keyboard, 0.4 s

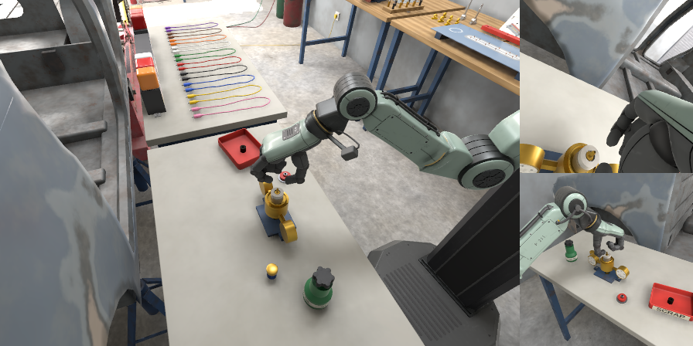R 46 511 451, -4 100 0, -100 -4 3, 14, tips 22 33 129, 23 80 130, 8 53 89, -13 48 80. Camera 642, 0 73 69, 100 0 0

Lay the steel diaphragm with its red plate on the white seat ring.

> d16 f25 w70 l1 x1 thumb 0 -2 0 ring 0 0 1
